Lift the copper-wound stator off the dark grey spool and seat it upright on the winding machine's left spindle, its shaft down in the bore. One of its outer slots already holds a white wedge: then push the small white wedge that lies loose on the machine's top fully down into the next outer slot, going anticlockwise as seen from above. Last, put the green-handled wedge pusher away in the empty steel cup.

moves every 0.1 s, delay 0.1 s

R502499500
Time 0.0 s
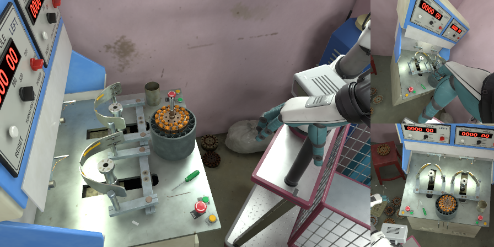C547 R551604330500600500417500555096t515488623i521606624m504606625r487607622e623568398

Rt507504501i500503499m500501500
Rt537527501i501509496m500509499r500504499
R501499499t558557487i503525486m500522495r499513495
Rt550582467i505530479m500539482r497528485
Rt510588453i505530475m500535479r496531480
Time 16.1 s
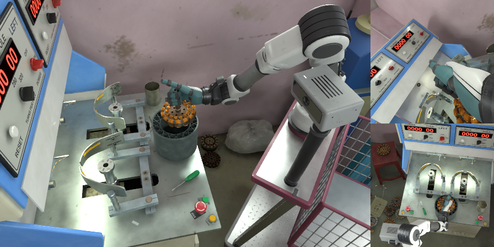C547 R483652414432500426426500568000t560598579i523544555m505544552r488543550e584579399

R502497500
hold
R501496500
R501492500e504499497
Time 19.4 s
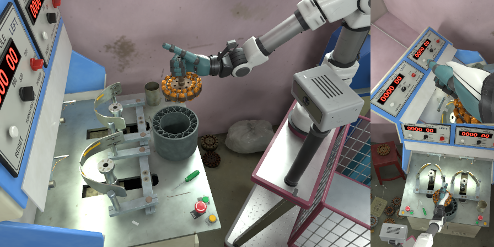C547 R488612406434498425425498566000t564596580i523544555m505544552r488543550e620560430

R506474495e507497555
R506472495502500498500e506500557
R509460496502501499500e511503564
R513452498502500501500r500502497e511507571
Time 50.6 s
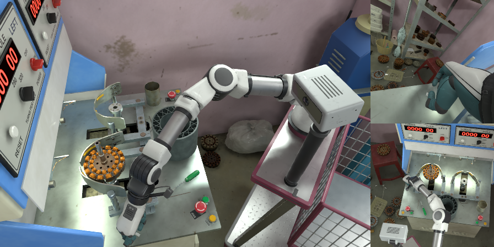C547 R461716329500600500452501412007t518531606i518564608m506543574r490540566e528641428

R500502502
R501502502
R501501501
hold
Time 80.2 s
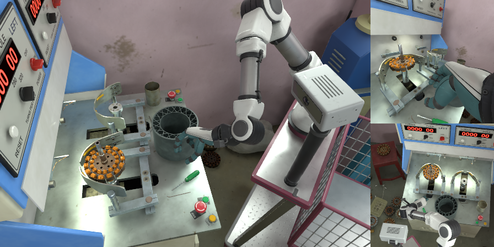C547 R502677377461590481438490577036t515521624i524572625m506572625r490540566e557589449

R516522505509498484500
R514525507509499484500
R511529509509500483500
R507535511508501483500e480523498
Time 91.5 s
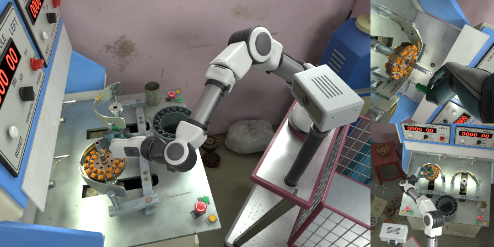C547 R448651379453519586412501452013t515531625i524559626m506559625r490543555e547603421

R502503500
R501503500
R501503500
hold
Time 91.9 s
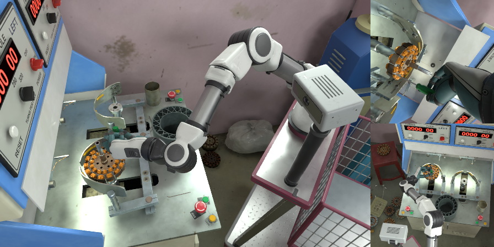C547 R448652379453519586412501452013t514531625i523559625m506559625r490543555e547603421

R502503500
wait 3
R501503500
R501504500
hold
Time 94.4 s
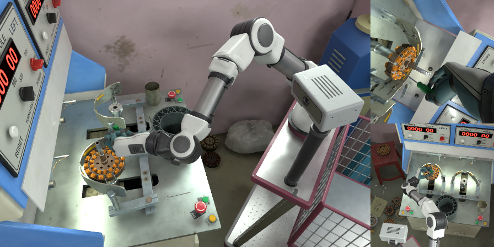C547 R448650379439520577422501438013t517532624i524561626m506558625r490543555e550596431

R504498503500481499500
R504498503500482499500
R503498503500484500500
R503498501500486500500e505495522
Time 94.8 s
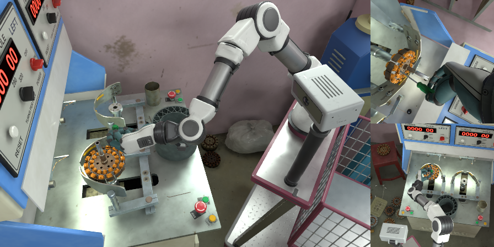C547 R448650379422520559440502420013t517532624i524561626m506558625r490543555e555590441

R502498501500490500500
R501498501500495499500t501515495m500496499
hold
R501498500500499500500
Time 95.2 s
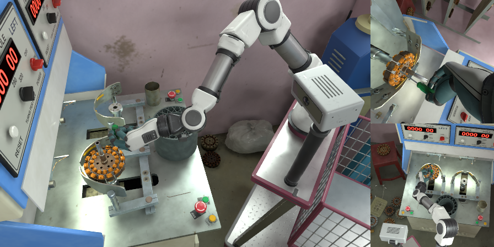C547 R449650379415521549450503413013t516532624i524560626m506559626r490543555e556589445

hold
hold
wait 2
R501499499
hold
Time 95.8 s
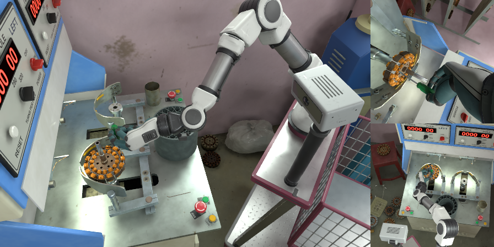C547 R448650379415521548451503413013t516532624i524560626m506559626r490543555e556589446

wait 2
R501498500501500500500
R501498500502500501500
R501499500504499501500
R501500500506499500500
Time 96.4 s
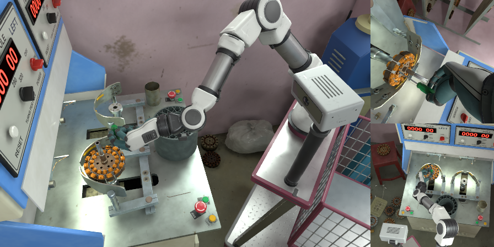C547 R448650380415519549451504413013t516532624i524560626m506559626r490543555e556589445

R501500500505499500500
R501501500
R501501500501500500500
hold
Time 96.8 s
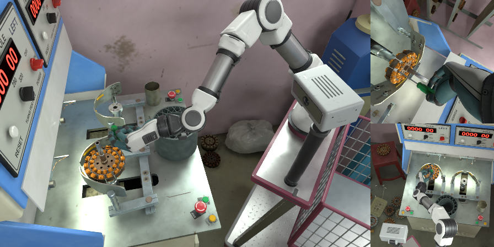C547 R448651380414516549452509413013t516532624i524560626m506559626r490543555e556589444

hold
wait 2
R502498501
R502499501
hold
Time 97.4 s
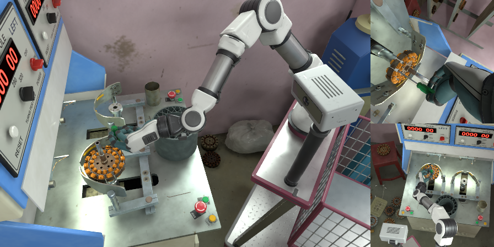C547 R448651380414516549452509413013t516532624i524560626m506559626r490543555e556589444

R501501500
R501502500
R501503500
R502503499
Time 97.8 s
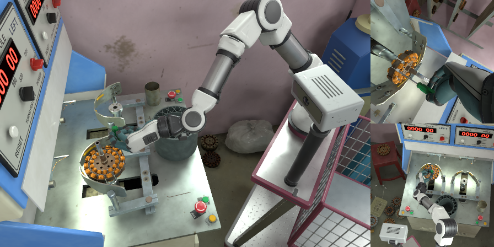C547 R448652380414516549452509413013t515532624i524560626m506559626r490543555e556589444

R502503500
R501503500
hold
hold
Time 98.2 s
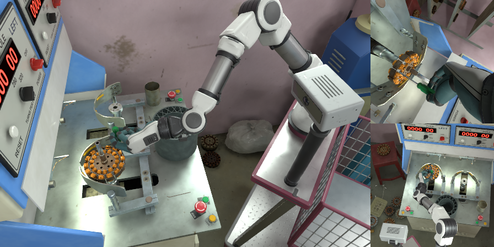C547 R449653380414516549452509413013t515532624i523560625m506559626r490543555e555590444

hold
R501501500
R501502500
hold
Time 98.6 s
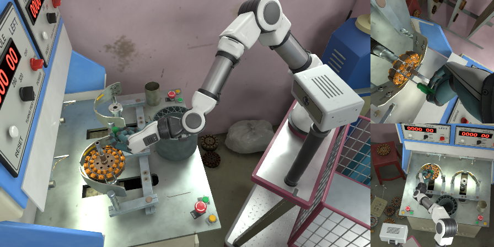C547 R449653380414516549452509413013t515532624i523560625m506559626r490543555e555590444

hold
hold
R501496500
R501490500e502498502
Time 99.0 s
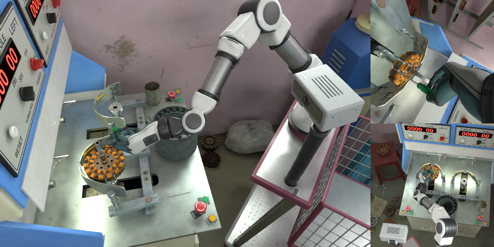C547 R449653380414516549452509413013t515532624i524560625m506559626r490543555e556590444

R501481500
R502475502i499490497m500494498
R503474514500501501500
R504479530
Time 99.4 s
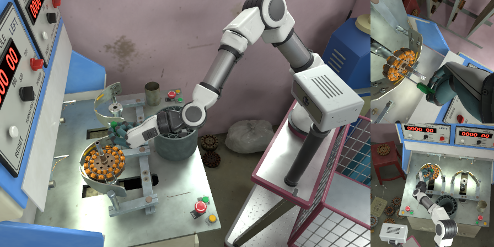C547 R449645382414516549452509413013t515532624i525560626m506559626r490543555e560585445

R505487544500502500500e519486523
R506494551500503499500e519488526
R506499555499504499500e518490526
R507501554499504499500e518491523
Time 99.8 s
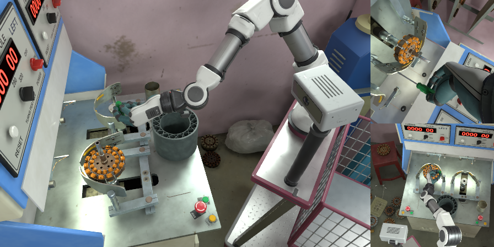C547 R451642402416517552449509415013t515532624i525560626m506559626r490543555e568580455

R507503556499505499500e517492523
R506504553499505499500e516494521
R506505554498505499500e515495521
R506505553498505499500e514497521
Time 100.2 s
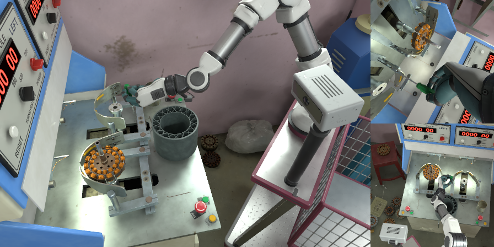C547 R453644425420519557443508418013t515532624i525560626m506559626r490543555e576577464

R506505553498506499500e513498521
R506506553498506499500
R506507554498506499500
R506508554498506499500e510502522
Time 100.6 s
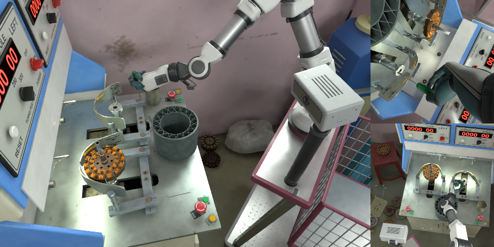C547 R456647448425522563437506423013t515532624i525560626m506559626r490543555e581576472

R506510553497506499500e509505525
R506511553497506499500e509506525
R505510551497505499500e508506524
R505512553496505498500e508508526
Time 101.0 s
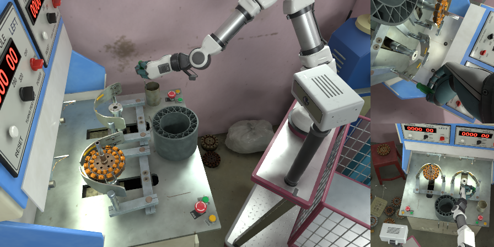C547 R458652471431526568431504428013t515532624i525560626m506559626r490543555e585578483

R505514551495505498500e508511528
R506516549495504498500t503514496m499494497
R505520537496502498500
R503522526497502499500
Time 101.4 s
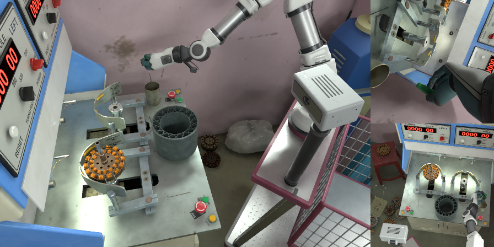C547 R461661492436534569427501432013t516531624i525560626m506559626r490543555e588583494

R501519512
R501514504
R501506499
hold
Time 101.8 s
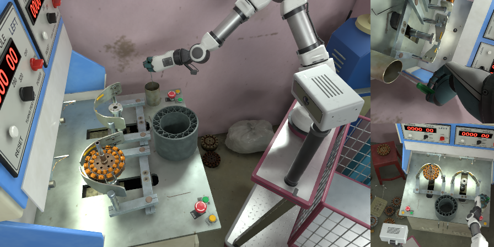C547 R461667494436534569426501432013t516531624i525560626m506559626r490543555e586587498

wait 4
R500499498
hold
hold
hold
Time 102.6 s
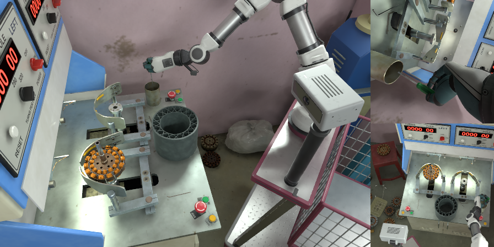C547 R461667494436534569426501432013t516531624i525560626m506559626r490543555e586587498

R500502499
R500507498e496508507
R501516498
R501524499
R500529499500499500500
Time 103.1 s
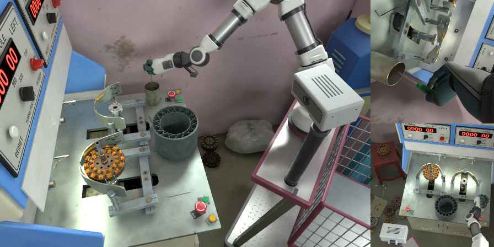C547 R461672494437534569426501432013t516531624i525560626m506559626r490543555e583592501

R500530499e486523516
R501529498e487523515
R501527498e488521512
R500520499i497490496e490517509
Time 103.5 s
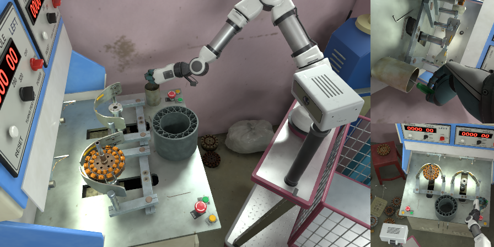C547 R461685494436534569427501432013t516531624i525560626m506559626r490543555e578601507

R500512499e494511505
Re497505502
R501500499500500499500
hold
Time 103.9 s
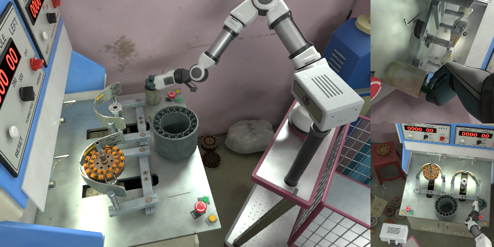C547 R461690494436534569427501432013t516531624i523560625m506558625r490543555e576603508

hold
hold
R500500498
R500501498
R500503499
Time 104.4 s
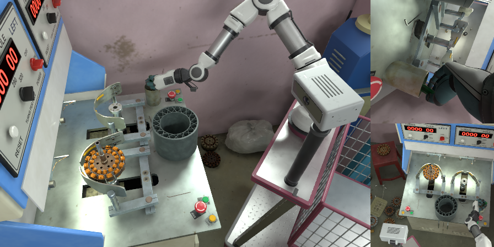C547 R461690494436535569427501432013t516531624i523560625m506558625r490543555e576603508

R500503499
R500504499
R500504499500500501500
R501504499
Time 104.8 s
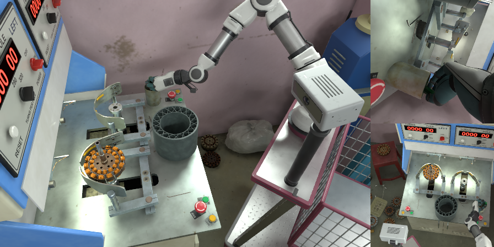C547 R461692494436535569427501432013t516531624i523560625m506558625r490543555e575605509

R501498499500500500500
hold
hold
hold
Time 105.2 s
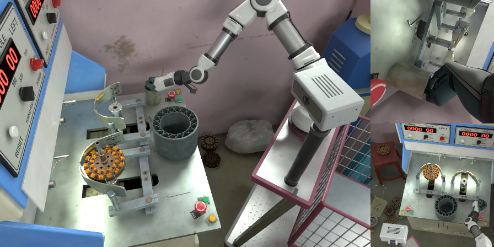C547 R461692494436535569427501432013t516531624i523560625m506558625r490543555e575605509

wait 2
Rt501512497i499492498m500496499
Rt501505499i500497499m500499499
R500498499500501500500t500499500i500501500m500501500
Rt500497500i500503500m500503500
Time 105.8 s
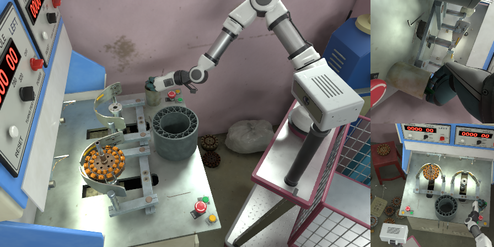C547 R461692494436535569427501432015t515530625i524560626m506559626r490543555e575605509

Rt500496500i499504500m500505500
R501498499m500504500
Rt500499500i500503500m500505500r500499503
Rt500501500m500503500r500499505
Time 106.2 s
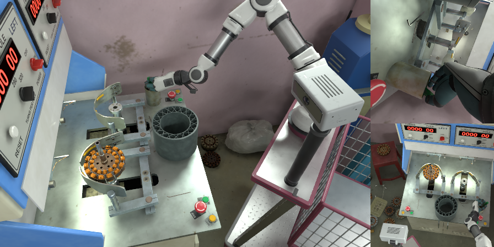C547 R461692494437535569426501432023t515527625i523565626m506565626r490542557e575604508

Rr500499506
R500498499r500499506
R500496499t500499500i500502500m501501500r500499505
R502494498r500499504
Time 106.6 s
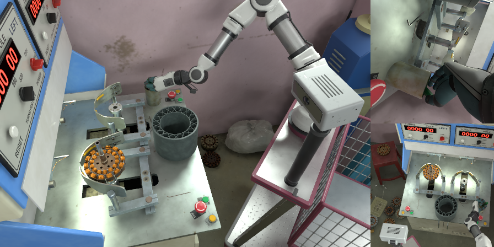C547 R461692494437535569426501432024t515528625i523566626m506566626r490541563e575604508

R504491497
R506486495
R508481493t500496500i500503500m500504500
R512474490t500484500i500515500m500516500e515479491
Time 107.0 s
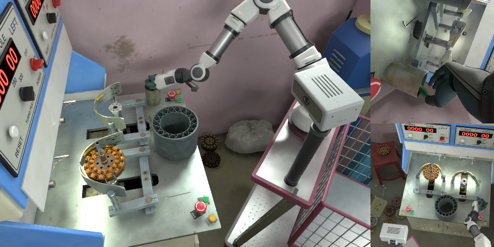C547 R463686492437535569426501432030t515524625i523569626m507569626r490540566e578599506

R516469488t500484500i500516500m500517500
R520465486
R520464485
R518467487
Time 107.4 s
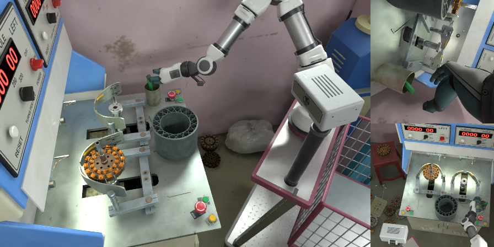C547 R471672487437535569426501432059t515510625i523584626m507584626r490540566e587587498

R515472488t500499500e521478483
R511481492
R507487495
R503493496
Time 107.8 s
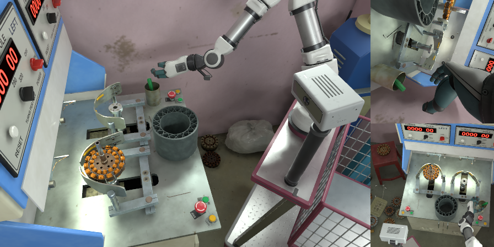C547 R475665484437535569426501432060t515509625i523584626m507585626r490540566e594580492

hold
hold
hold
hold
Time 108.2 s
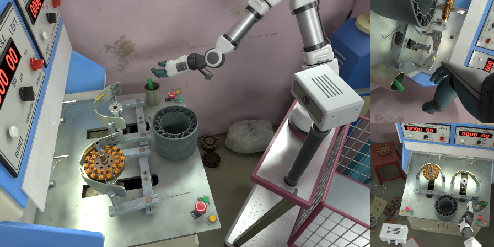C547 R475665484437535569426501432060t515509625i523584626m507585626r490540566e594579492

hold
hold
hold
hold
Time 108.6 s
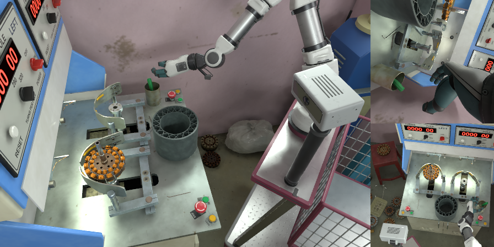C547 R475665484437535569426501432060t515509625i523584626m507585626r490540566e594579492

hold
hold
hold
hold
